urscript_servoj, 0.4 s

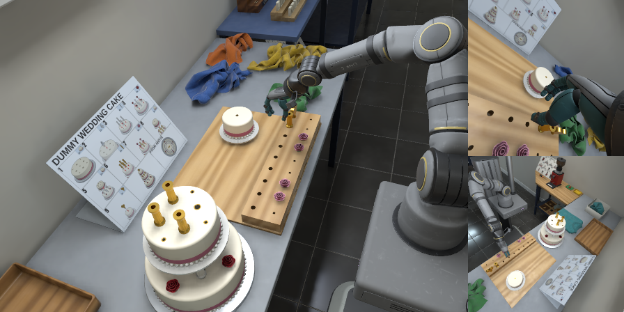R joints 79 50 56 98 115 -23 -155, 511 -273 176, 1 0 -100, 96 -28 1, 36, tips 13 15 105, 20 63 105, 5 64 105. Torso joints 589. Base. Camera 183 552 902, 37 -60 -71, -90 -42 -11
servoj([1.3763, 0.8814, 0.9833, 1.7071, 2.0001, -0.4044, -2.7114])
rq_move(141)
set_thumb([0.013, 0.015, 0.105])
set_index([0.020, 0.063, 0.105])
set_middle([0.005, 0.064, 0.105])
set_torso([0.589])
set_base([0.000, 0.000, 0.0000])

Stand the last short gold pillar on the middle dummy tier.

servoj([1.3177, 1.1060, 0.8476, 1.4031, 1.9929, -0.4050, -2.7683])
rq_move(140)
set_torso([0.588])
set_base([0.000, 0.000, -0.0001])
